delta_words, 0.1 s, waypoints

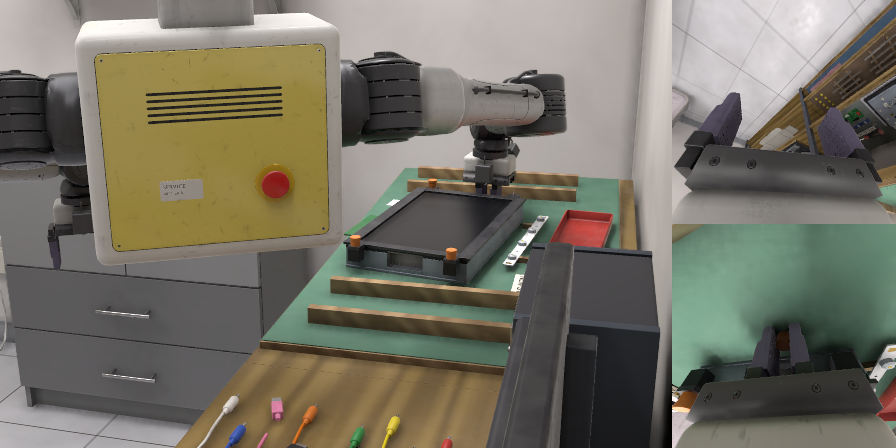R 300 558 1815, -1 100 -1, 90 0 -43, 16. L -446 555 1538, 0 100 0, 98 0 21, 94. Base. Camera 586, -1 31 95, 100 2 0

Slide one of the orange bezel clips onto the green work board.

R down 2 tipaway 0 open 18 L up 1 B500500500
